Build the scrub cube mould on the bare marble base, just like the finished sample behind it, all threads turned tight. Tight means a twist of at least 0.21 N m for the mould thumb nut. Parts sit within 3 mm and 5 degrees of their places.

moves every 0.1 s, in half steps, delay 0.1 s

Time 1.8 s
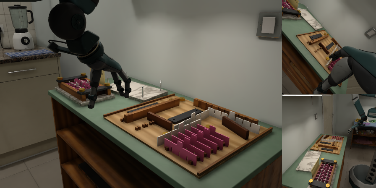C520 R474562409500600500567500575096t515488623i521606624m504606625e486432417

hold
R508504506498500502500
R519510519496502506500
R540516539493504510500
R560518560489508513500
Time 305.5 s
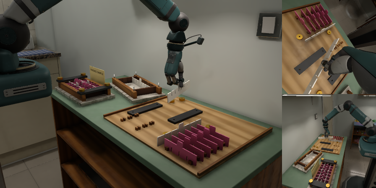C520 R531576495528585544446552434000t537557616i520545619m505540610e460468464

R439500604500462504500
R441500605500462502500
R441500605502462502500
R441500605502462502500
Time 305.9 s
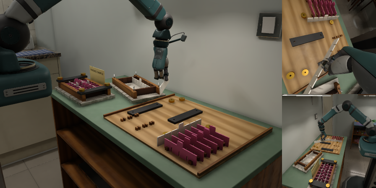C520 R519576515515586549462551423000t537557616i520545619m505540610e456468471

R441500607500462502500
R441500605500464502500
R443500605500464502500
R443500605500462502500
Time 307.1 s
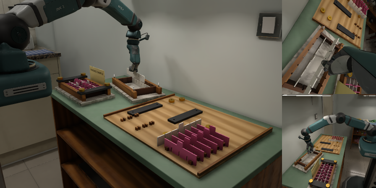C520 R485584573475585545518550415000t537557616i520545619m505540610e443492504

R502508498
hold
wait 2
R500504500
R500510500
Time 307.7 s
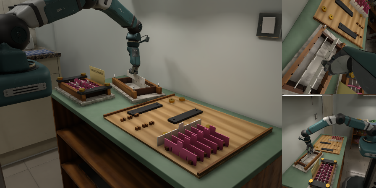C520 R485585573475585546518551416000t537557616i520545619m505540610e444492504

R500512500
R502512498
R502510500
R500510502
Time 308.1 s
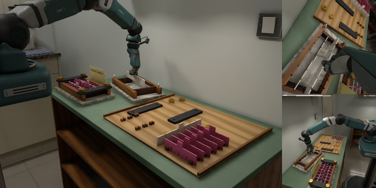C520 R485588573475585546518551416000t537557616i520545619m505540610e444494504

R498510502
R498510500
R500510500
R502510500
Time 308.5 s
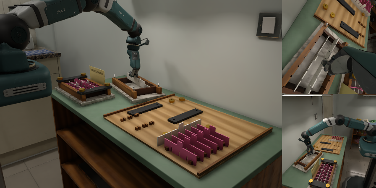C520 R485590573475585546518551416000t537557616i520545619m505540610e444495505

R502512498
R500512498
R500510498
R500510500
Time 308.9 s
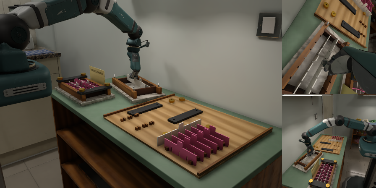C520 R485592573475585546518551416000t537557616i520545619m505540610e444497505

R500512500
R500512500
R500512498
R500512498
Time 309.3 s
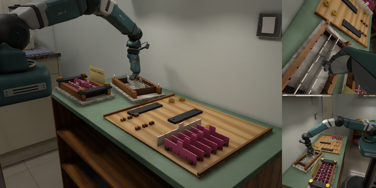C520 R485595573475585546518551416000t537557616i520545619m505540610e445498505

R500512500
R500510500
R500508500
hold
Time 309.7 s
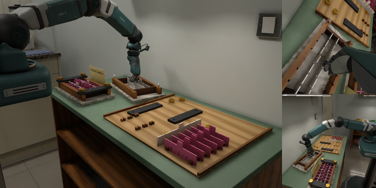C520 R485597573475585546518551416000t537557616i520545619m505540610e445499506

hold
Rt504495502i500499500
Rt507491503i500499500
Rt506489504i500501500
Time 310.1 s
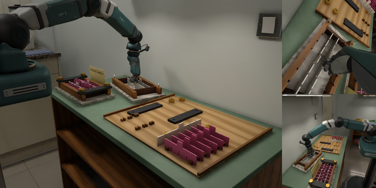C520 R485597573475585546518551416000t539555617i520544619m505540610e445500506

Rt506491502i500501500
Rt506501498
Rt507506495
Rt506507495
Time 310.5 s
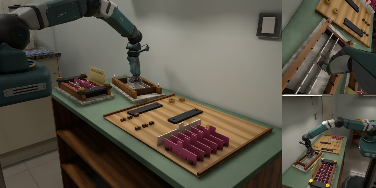C520 R485597573475585546518551416000t547548619i520544619m505540610e445500506

Rt505504496
Rt503502498
Rt502502499
Rt503502499
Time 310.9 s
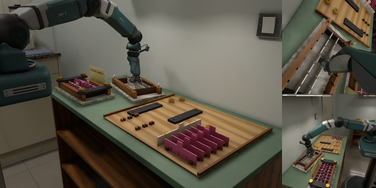C520 R485597573475585546518551416000t552554614i520544619m505540610e445500506

Rt504502498
Rt505501498
Rt505500498
Rt503498499
Rt501497501
Rt501497501
Rt500492503
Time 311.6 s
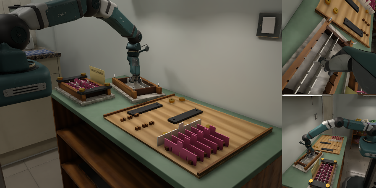C520 R485597573475585546518551416000t553554614i520545619m505540610e445500506

R502500500t501488504
Rt502485505
Rt503486504
Rt506491501
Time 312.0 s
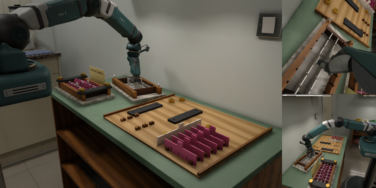C520 R485597573475585546517550415000t551544619i520545619m505540610e445500506

Rt508497498
Rt510504495
Rt510510493
Rt510513491
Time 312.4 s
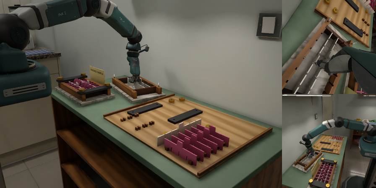C520 R484597573475585546518550415000t553545618i520545619m505540610e445499506

Rt508514491
Rt505510493
Rt502502497
Rt502491502
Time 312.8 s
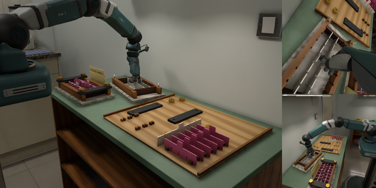C520 R485597573475585546518550416000t555560611i520545619m505540610e445500506

Rt503486504
Rt504482506
Rt504479507
Rt503480506
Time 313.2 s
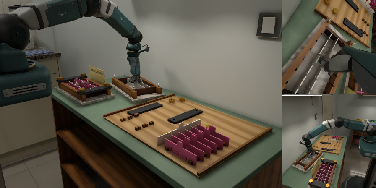C520 R485598573475585546517550415000t553549616i520545619m505540610e445499506

Rt502483505
Rt506482502
Rt510486499
Rt513494496
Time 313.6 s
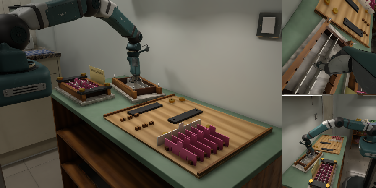C520 R485597573475585546517551416000t556531620i520545619m505540610e445500506

Rt507508496
Rt497513499
Rt490516500
Rt485519499
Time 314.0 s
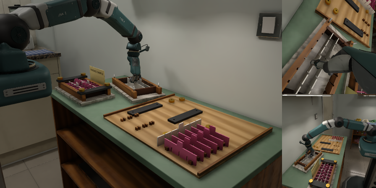C520 R485597574475585546518551416000t561535618i520546619m505540610e445500506

Rt483520498
Rt485521496
Rt494516494
Rt504497500
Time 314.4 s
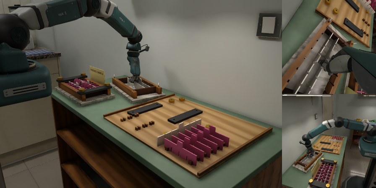C520 R485597573475585546518551416000t543556616i520545619m505540610e445500506

Rt505489503
Rt504487505
Rt503491502
R498490500t504496501
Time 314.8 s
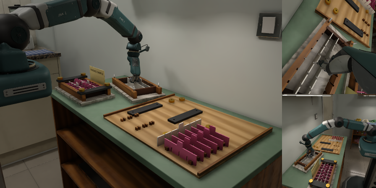C520 R485597573475585546518551416000t548545619i520545619m505540610e445500506

R498478500t504498499
R498462498t503499499
R498452498t502499499
R500454500t502499500
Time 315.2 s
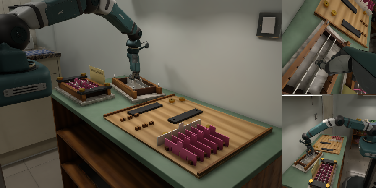C520 R485591573475585546518551416000t552543618i520545619m505540610e444495505

R500464500
R500478500500500500500t500499500
hold
Rt499499500
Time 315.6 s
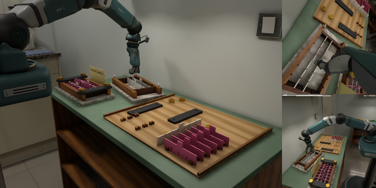C520 R485585573475585546518551416000t553542618i520545619m505540610e443492504

hold
Rt494505500i500498499
Rt494507499
Ri500499499
hold
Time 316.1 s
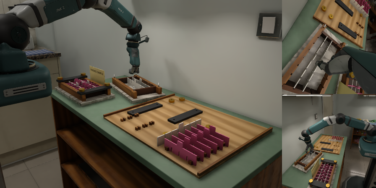C520 R485585573475585546518551416000t548546618i520543618m505540610e443492504

hold
Rt500501500
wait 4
R505494486500504500500
R512488467500510498500
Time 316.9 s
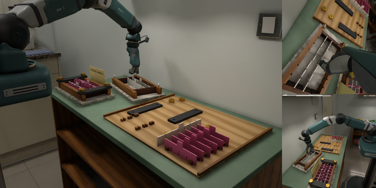C520 R485585573475585546517551416000t547549617i520543618m505540610e444491503

R524488435500518498500
R532494410500526498500
R539498392498532498500
R541498384498536498500
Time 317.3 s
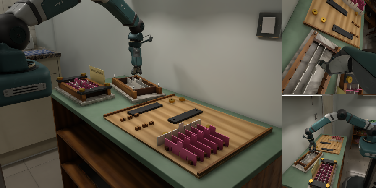C520 R491584558484585550505551414000t547549617i520543618m505540610e446479494

R541500380498536498500
R539500380498536498500
R539500380498536500500
R541498384498536500500
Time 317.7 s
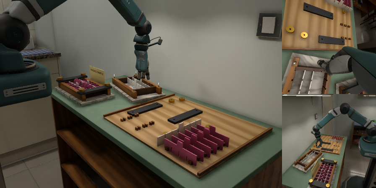C520 R500584533499586551484550415000t547549617i520543618m505540610e450470482

R541500384498538500500
R541500384498538500500
R541500384498536498500
R541500384500536498500
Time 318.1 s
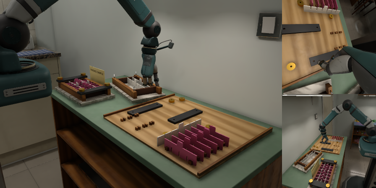C520 R510584508513586549462550422000t547549617i520543618m505540610e454465469

R541500386498536500500
R541500386498536500500
R541500384498536500500
R541498384498536498500
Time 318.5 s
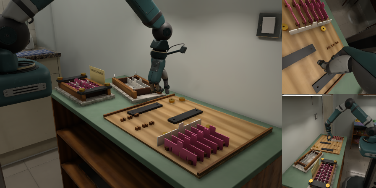C520 R519584483525587543444550434000t547549617i520543618m505540610e459464457

R543498386498536498500
R543502390498536498500
R538510398498534500500
R533516414498528500500
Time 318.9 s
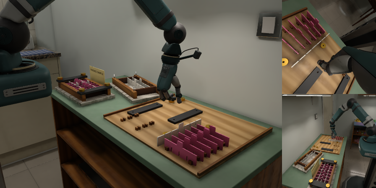C520 R528584458536586535429550450000t547549617i520543618m505540610e463465446

R521528445500518500500
R509534477500510498500
R502524496
hold
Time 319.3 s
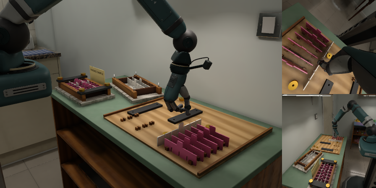C520 R532589448540587530424549458000t547549617i520543618m505540610e466469442

hold
hold
hold
R498518502
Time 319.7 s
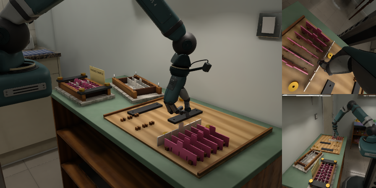C520 R532590448540586530424550459000t547549617i520543618m505540610e467469442

R498536500
R498544500
R498540500
R500528498500500500500
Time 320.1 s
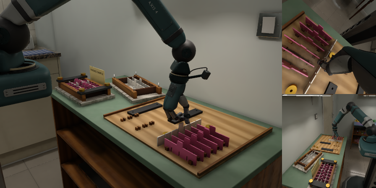C520 R532597448540587530424550459000t547549617i520543618m505540610e469473443

R502518496
R502510498
hold
R498500500
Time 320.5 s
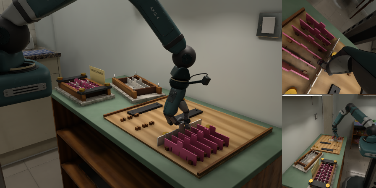C520 R532600448540587530424550459000t547549617i520543618m505540610e471476443

hold
hold
Rt491510497
hold
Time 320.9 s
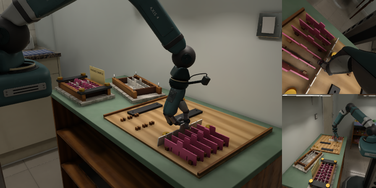C520 R532600447540587530424550459000t545551617i520543618m505540610e471476442

Rt491508497
Rt492504499
Rt492504499i500499500
Rt492504499i500498499
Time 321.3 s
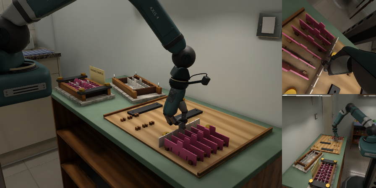C520 R532600448540587530424550459000t537557615i520544618m505540610e471475443

Rt492504499
Ri500497498
Rt494503499
Ri500498499
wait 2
R500488500
R500476500
R500466500
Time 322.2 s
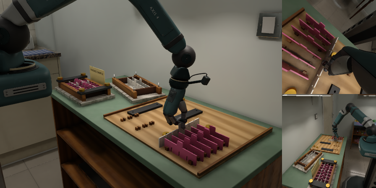C520 R532600448540587530424550459000t536557615i520544618m505540610e471475442

R500460500
R500458500
R500464500
R500478500
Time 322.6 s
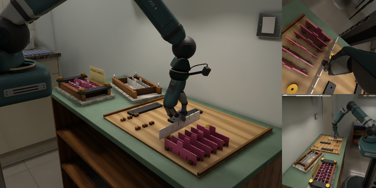C520 R532591448540586530424550459000t536557615i520544618m505540610e467469442

hold
hold
hold
R500480500
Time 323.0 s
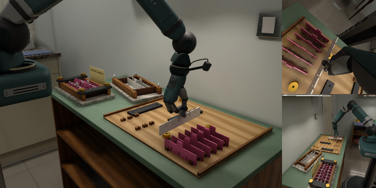C520 R532589448540587530424550459000t536557615i520544618m505540610e466469442

R498458504500498500500
R491438523500492500500
R479434547500486502500
R467452578500478502500
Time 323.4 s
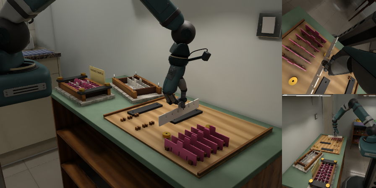C520 R530578452538587532426550455000t536557615i520544618m505540610e460462444

R458478600500470502500
R453494611502466502500
R453500611502464502500
R451500611502464502500
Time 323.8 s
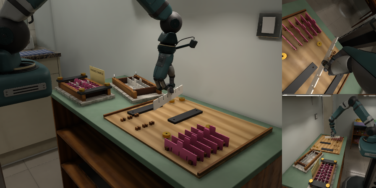C520 R520575475529587540438549439000t536557615i520544618m505540610e455459454

R451500611500466502500
R451500613500466502500
R453500611502464500500
R455500609502464500500
